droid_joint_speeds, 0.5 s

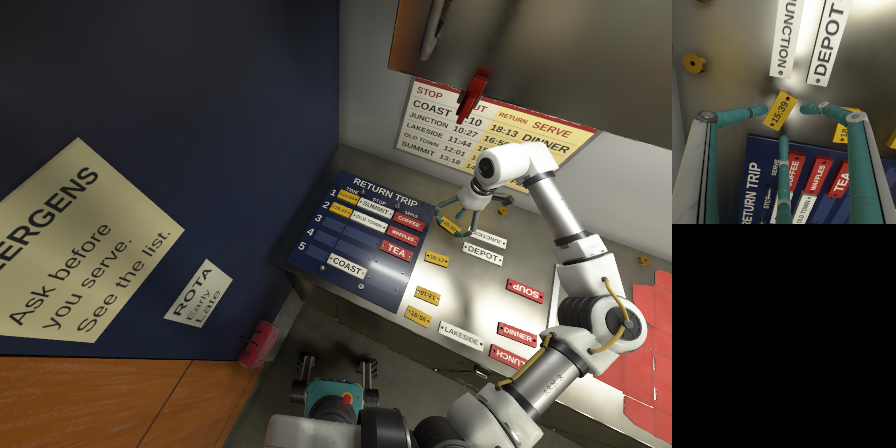R joints 115 52 -92 75 -84 101 62, 644 -322 41, 0 0 -100, -78 62 0, 56, tips 0 -35 200, 30 17 199, -30 17 199. Torso joints 201. Base. Camera 216 -3 820, 45 5 -89, 10 -99 -1

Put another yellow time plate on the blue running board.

[-0.02, 0.00, 0.00, 0.01, -0.01, -0.02, 0.01, 0.68, 0.000, 0.000, 0.000, 0.000, 0.000, 0.000, 0.000, 0.000, 0.000, 0.000, 0.000, 0.000, 0.000]
